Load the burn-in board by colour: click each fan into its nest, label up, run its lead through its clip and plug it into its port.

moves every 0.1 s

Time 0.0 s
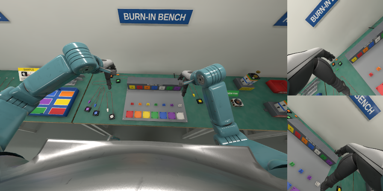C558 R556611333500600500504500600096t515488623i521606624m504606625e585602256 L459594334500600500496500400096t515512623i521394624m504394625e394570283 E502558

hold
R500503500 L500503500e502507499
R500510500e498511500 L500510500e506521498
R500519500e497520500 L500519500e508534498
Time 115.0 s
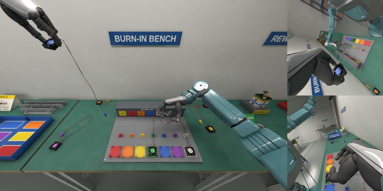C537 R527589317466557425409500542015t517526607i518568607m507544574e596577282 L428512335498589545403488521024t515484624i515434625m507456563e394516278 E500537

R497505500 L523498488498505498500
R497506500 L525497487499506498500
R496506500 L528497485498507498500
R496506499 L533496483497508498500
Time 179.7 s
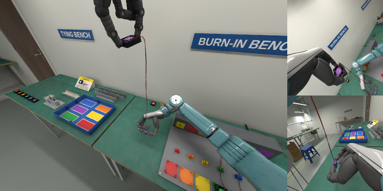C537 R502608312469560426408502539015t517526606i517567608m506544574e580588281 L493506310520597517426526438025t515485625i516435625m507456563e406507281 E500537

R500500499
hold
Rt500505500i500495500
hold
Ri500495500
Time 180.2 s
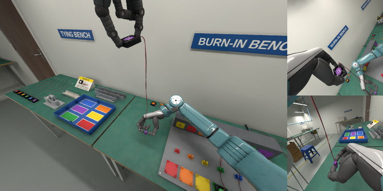C537 R502608312469560426408502539009t517530606i518563608m506544574e580588281 L493506310520597517426526438025t515485625i516435625m507456563e406507281 E500537

Ri500495500
Rt500501500i500495500
Rt500502500i500495500
Rt500503500i501495500
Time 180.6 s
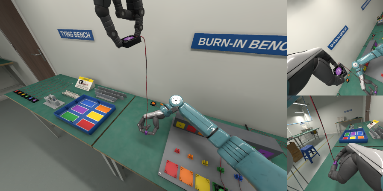C537 R502608312469560426408502539004t517532606i518558608m506544574e580588281 L493506310520597517426526438025t515485625i516435625m507456563e406507281 E500537

Rt500504500i501495500
Rt500501499i500498498
Rt501504497i501496496m500500498
Rt501507496i501493495m500500497
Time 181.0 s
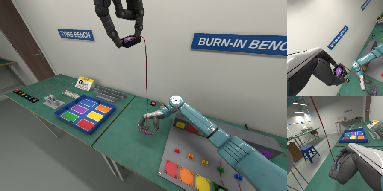C537 R502608312469560426408502539002t518534606i519557608m506544573e580588281 L493506310520597517426526438025t515485625i516435625m507456563e406507281 E500537

Rm500500497
Rt501508496i502491495m500500497
Rm500500497
Rm500500497
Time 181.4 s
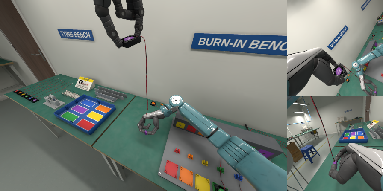C537 R502608312469560426408502539002t518534606i519557608m506544569e580588281 L493506310520597517426526438025t515485625i516435625m507456563e406507281 E500537

Rm500500497
hold
Rt500504499i500495498
Rt500499500i500499500m500500502
Ri500501500m500500502
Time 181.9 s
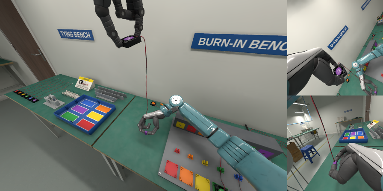C537 R502608312469560426408502539002t518534606i519557608m506544567e580588281 L493506310520597517426526438025t515485625i516435625m507456563e406507281 E500537

Rt500498500i500502500
Rt500498500i500503500
Rt500497500i500503499
Rt499493500i499509499m500500502
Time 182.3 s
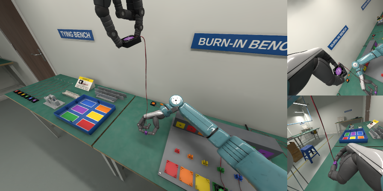C537 R502608312469560426408502539006t518531606i519560608m506544569e580588281 L493506310520597517426526438025t515485625i516435625m507456563e406507281 E500537

Rt500495500m500500504
Rt500497500i499505500m500500504
Rm500500503
R500500502
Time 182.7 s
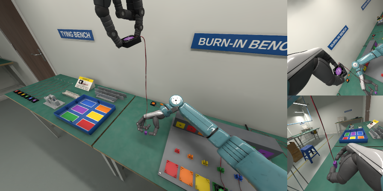C537 R502608312469560426408502539015t518526606i518567608m506544573e580588281 L493506310520597517426526438025t515485625i516435625m507456563e406507281 E500537

R501500505m500500501 Lt502488498m500499499
R503500509
R505499515
R508498518500501500500
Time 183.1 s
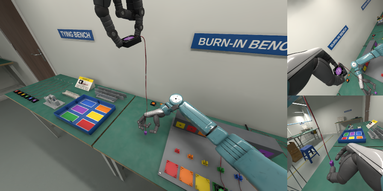C537 R504608316469560426408502539015t518526606i518567608m506544574e578587283 L493506310520597517426526438025t516485624i516435625m507455562e406507281 E500537

R512497517500503500500
R518495514500505500500
R526492510500508501500
R530490506499511502500
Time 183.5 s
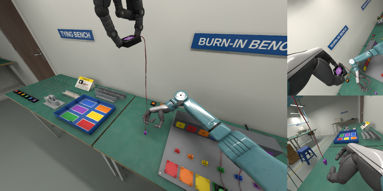C537 R511606322463559428411501546015t518526606i518567608m506544574e582585283 L493506310520597517426526438025t516485624i516435625m507455562e406507281 E500537

R532490504499512502500
R527490503499510501500
R519493502499507501500
R511496501500504501500
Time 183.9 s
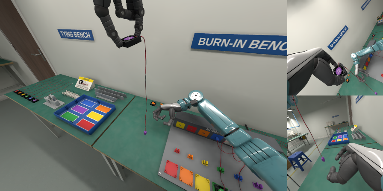C537 R522602324452557434419500559015t518526606i518567608m506544574e593586278 L493506310520597517426526438025t516485624i516435625m507455562e406507281 E500537

R505499500500502500500
hold
hold
hold
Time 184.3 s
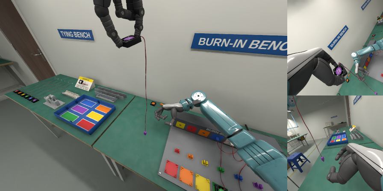C537 R523602324451557435420500560015t518526606i518567608m506544574e594586277 L493506310520597517426526438025t516485624i516435625m507455562e406507281 E500537

R494502499500497500500 Lt500488499
R487504497500495500500
R477507495500492499500
R470510493500489498500
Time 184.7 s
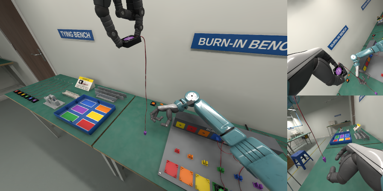C537 R516604322457558430415501553015t518526606i518567608m506544574e589586279 L493506310520597517426526438025t516485624i516435625m507455562e406507281 E500537

R466511491501488499500
R467511491501488499500e472496513
R474509493500491499500
R483505496500494499500
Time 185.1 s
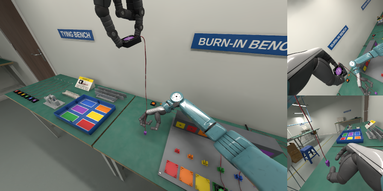C537 R505608319469558425408502539015t518526606i518567608m506544574e578585285 L493506310520597517426526438025t516485624i516435625m507455562e406507281 E500537

R492503498
R497501499501499500500
R500500500
hold
hold
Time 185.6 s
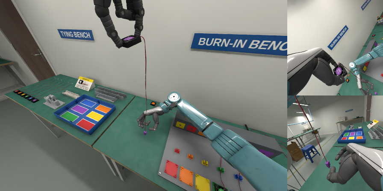C537 R503608318471559425407502537015t518526606i518567608m506544574e575585285 L493506310520597517426526438025t516485624i516435625m507455562e406507281 E500537

hold
R499500496500500501500
R498500492500499502500
R497500488500499503500
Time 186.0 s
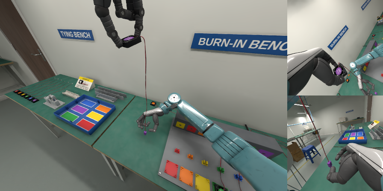C537 R503608316471559425407500536015t518526606i518567608m506544574e576586285 L493506310520597517426526438025t516485624i516435625m507455562e406507281 E500537

R496500485500499503500
R496500487
R497500492
R499500497
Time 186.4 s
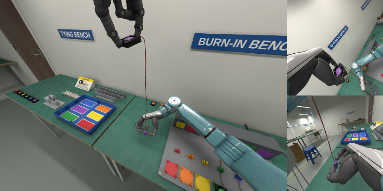C537 R501608311470558424407498536015t518526606i518567608m506544574e578589282 L493506310520597517426526438025t516485624i516435625m507455562e406507281 E500537

R500500499
hold
Rt500503500i500497500
Rt500505500i500495500
Ri500495500
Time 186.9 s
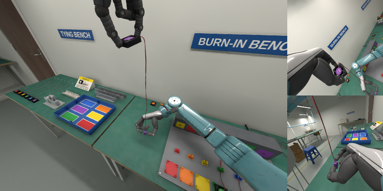C537 R501608311470558424407498536011t518528606i518565608m506544574e578589282 L493506310520597517426526438025t516485624i516435625m507455562e406507281 E500537

Ri500495500
Rt500502500i501495500
Rt500502500i501495500 Lt499488498
Rt500502500i501495500
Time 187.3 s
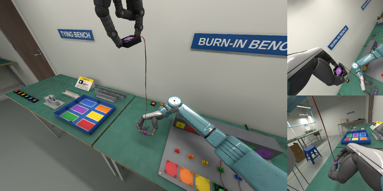C537 R501608311470558424407498536005t518532606i519559608m506544574e578589282 L493506310520597517426526438025t515485624i516435625m507455562e406507281 E500537

Rt500503500i500495500
Rt500500499i500499499
Rt501503498i501497497m500500499
Rt501507497i501494496m500500497
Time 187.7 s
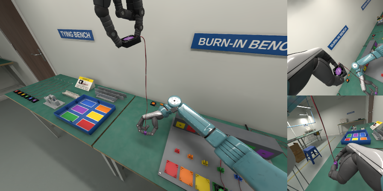C537 R501608311470558424407498536003t518533606i519557607m506544574e578589282 L493506310520597517426526438025t514485624i516435625m507455562e406507281 E500537

Rt501508496i501493496
Rt500508497i501492497m500500497
Rm500500497
Rm500500497 Lt502488499
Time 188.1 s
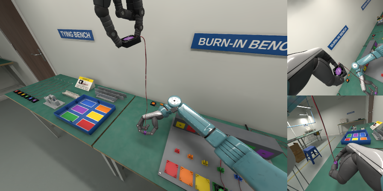C537 R501608311470558424407498536000t517534606i519556608m507544570e578589282 L493506310520597517426526438025t514485624i516435625m507455562e406507281 E500537

Rt501507497i502492496m500500497
hold
Rm500500497
hold
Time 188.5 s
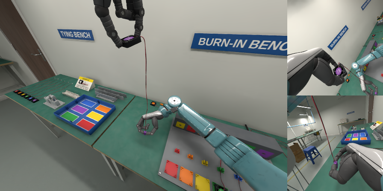C537 R501608311470558424407498536000t517534606i520556608m507544566e578589282 L493506310520597517426526438025t515485624i516435625m507455562e406507281 E500537

Ri500492495m500500497 B499499499
B496494493
B490485482
Rm500501499 B483474470
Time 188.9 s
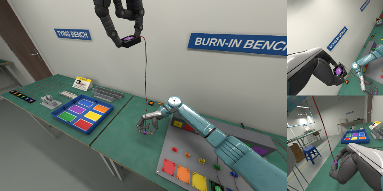C537 R502608311470558424407498536000t517534606i519556608m507544564e579589281 L493506310520597516426526438025t515485624i516435625m507455562e407507281 E500537

B477465459
B471458450
B467453443
B465450440
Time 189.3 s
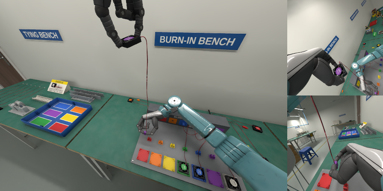C537 R501608311470558424407498536001t517534606i519556608m507545563e578589281 L493506310520597516426526438025t515485624i516435625m507455562e406507281 E500537

B464449439
B465450441
B468454445
B473461452
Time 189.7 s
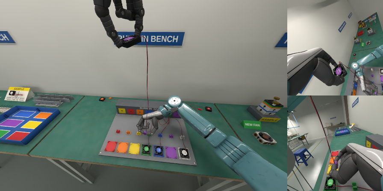C537 R501608311470558424407498536001t517534606i519556608m507545563e578589282 L493506310520597517426526438025t515485624i516435625m507455562e406507281 E500537

B478469461
B485477472
B492487485
hold
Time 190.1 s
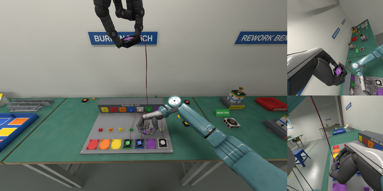C537 R501608311469558425407498536001t517534606i519556608m507545563e577589282 L493506310519597517426526438025t515485624i516435625m507455562e405507281 E500537

hold
hold
hold
hold
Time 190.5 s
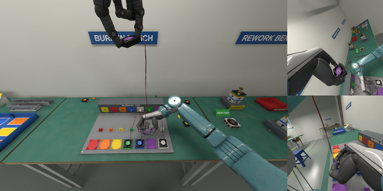C537 R501608311470558424407498536001t517534606i519556608m507545563e578589282 L493506310520597517426526438025t515485624i516435625m507455562e406507281 E500537

hold
hold
R501497502502500499500 L500505500500499500500
R502494505504499499500 L501511500500498500500
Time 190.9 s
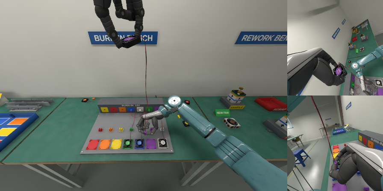C537 R501608312470559425407498536001t517534606i519556608m507545563e578589282 L493506310520597517426526438025t515485624i516435625m507455562e406507281 E500537

R503489509508498498500 L501521500499495501500
R504484513511497496500 L501530500498493502500
R506480516514497495500 L501538500498492502500
R507478518516497495500 L501543501498491502500
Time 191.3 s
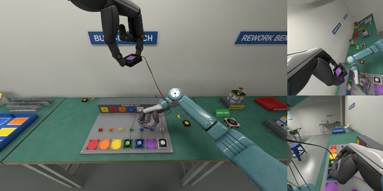C537 R503602317476571434405498532001t517534606i519556608m507545563e578583286 L493518310516597516432523431025t515485624i516435625m507455562e404511282 E500537

R508477519517497496500 L501545501498490501500
R507476520517496496500 L501546500498490501500e497508502
R507476520517496496500 L501546500498490502500e500508504
R507477519517496496500 L501545501498490502500e504510507
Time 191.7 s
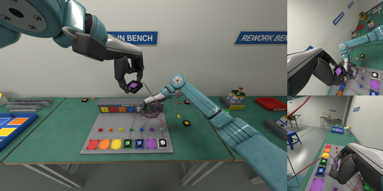C537 R507593326484587453404496526001t517534606i519556608m507545563e579574291 L494538310512598516442520421025t515485624i516435625m507455562e403515284 E500537

R508477518517497496500 L502545501498491502500
R508477519517497496500 L502545501498491502500
R507477519518497497500 L504545500498490501500
R506478519518497497500 L505545500498490501500
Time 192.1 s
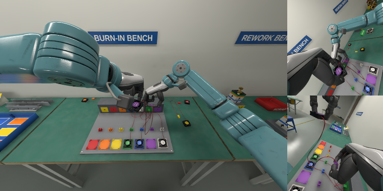C537 R510583335491597476402496520001t517534606i519556608m507545563e580565294 L495557311508599514454516413025t515485624i516435625m507455562e406521288 E500537

R504478519517497498500 L509545501498490501500
R503478519517496498500 L512544501497490501500e524515515
R502477519518496498500 L514543501497490501500e529514514
R500477519518497498500 L515543501498490501500
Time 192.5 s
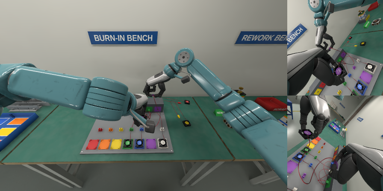C537 R512574344495600501401494514001t517534606i519556608m507545563e580559295 L499576311504599511467512406025t515485624i516435625m507455562e416528294 E500537

R499478518518497498500 L515543501498490501500
R500479519517497499500 L515544501498490501500
R500478520518497499500 L515543501498490501500
R500478519518497499500 L515543501498490500500e529525506
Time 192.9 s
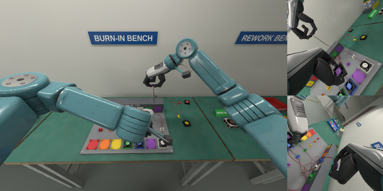C537 R512564354496596527401494508001t517534606i519556608m507545563e579554296 L506595311501600508482508402025t515485624i516435625m507455562e429539299 E500537

R500478518518497500500 L513543501498490500500e527526503
R501479519517498500500 L510543500497491500500e522526501
R501481518516498500500 L507538500498492500500
R500485514513498500500 L503532500498493500500
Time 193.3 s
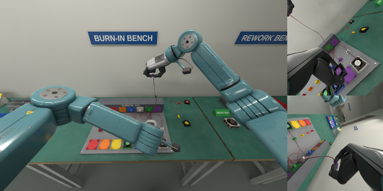C537 R512555363495587550400493503001t517534606i519556608m507545563e579551297 L510613311500600505495505400025t515485624i516435625m507455562e439550300 E500537

R500489510510498501500 L501523500499495500500
R500493507506499501500 L500515500500497500500
R500497503503500500500 L500507500
R500499501
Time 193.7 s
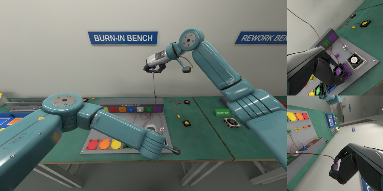C537 R512551366494581558400492500001t517534606i519556608m507545563e580550297 L510620311500600504501504400025t515485624i516435625m507455562e441555299 E500537

hold
hold
hold
L500500500
R499501500
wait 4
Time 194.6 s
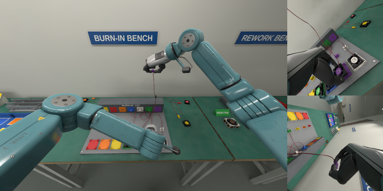C537 R512552366494581558400492500001t517534606i519556608m507545563e580550297 L510620312500600504500504400025t515485624i516435625m507455562e441555299 E500537

L500502501499499500500
L500504502
L500507503500499500500
L499509504
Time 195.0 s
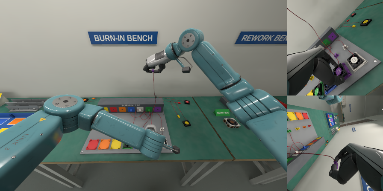C537 R512552366494581558400492500001t517534606i519556608m507545563e580550297 L510622312500600503502503400025t515485624i516435625m507455562e441556299 E500537

L499509503500499500500
L499508502
L500506501
L500504500t502491499i501508498
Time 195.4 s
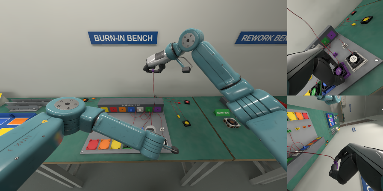C537 R512552366494581558400492500001t517534606i519556608m507545563e580550297 L510625313500600503503503400025t515485624i516435625m507455562e441558299 E500537

L500502500t500497500i500503500
Lt500501500i500499500
Lt500501500i500499500
Lt500502500i500498500
Lt500502500i500498500
